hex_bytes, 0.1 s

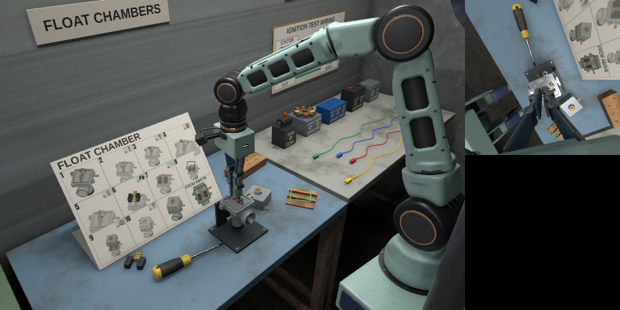R -8 559 752, 0 100 -1, -54 1 84, 6. Base. Camera 719, -1 52 86, 100 3 0

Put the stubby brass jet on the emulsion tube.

7FD81D8007F67F8ABDFFA800800800
